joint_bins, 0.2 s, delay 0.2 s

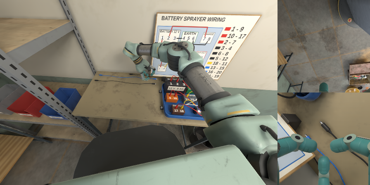R joints 94 7 -110 55 -139 127 98, 606 -180 80, -7 -52 -85, 11 85 -52, 22, tips 0 -20 133, 17 9 133, -16 10 133. L joints 167 79 -116 129 -121 165 -107, 220 385 325, 0 0 -100, 0 -100 0, 142, tips 0 82 147, 71 -41 147, -71 -41 147. Torso joints 351. Base. Head -10 50. Camera 102 -10 531, 63 -11 -77, -17 -99 0

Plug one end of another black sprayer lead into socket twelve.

128 128 128 128 128 128 128 41 128 128 128 128 128 128 128 128 128 128 128 128 128 128 128 128 255 128 128 128 128 128 128 128 128 128 128 128 128 128 128 128
